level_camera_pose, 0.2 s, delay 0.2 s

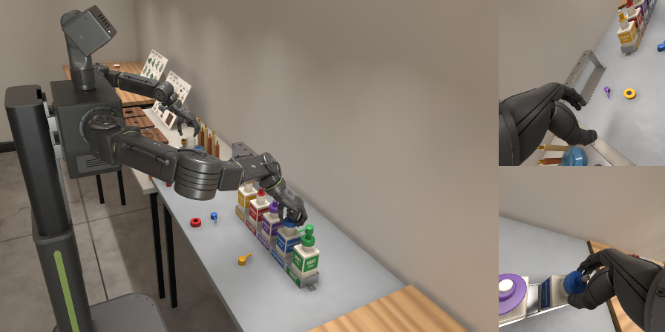R 152 670 954, 0 100 0, 97 0 -23, 37, tips 12 14 105, 20 64 105, 5 63 106, -8 33 50, -18 33 45. L -239 625 1510, 0 100 0, -100 0 3, 45, tips 12 -11 104, 20 -68 105, 5 -68 106, -8 -34 55, -18 -33 50. Base. Camera 829, 2 45 89, 100 -4 0
R538667488500600500597500477037t500500500i500500500m500500500r500500500l500500500 L440656627500600500400500503045t500500500i500500500m500500500r500500500l500500500 B500500500

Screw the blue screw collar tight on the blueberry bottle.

R538668489500600499592501540045t500497500i500504500m500505500r500500503l500500503 L440656628500600500400500503045i500501500
